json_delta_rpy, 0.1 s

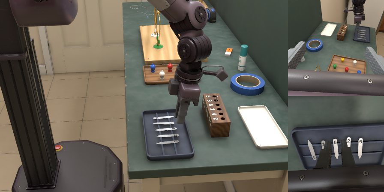R 446 -432 52, -14 -1 -99, 4 -100 0, 16. L 480 84 313, 25 -92 -29, -97 -24 -9, 110. Camera 308 -1204 615, 4 84 -53, 100 -6 -2

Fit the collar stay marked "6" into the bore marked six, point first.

{"right": {"position": {"x": -0.9, "y": 0.5, "z": -4.0}}}
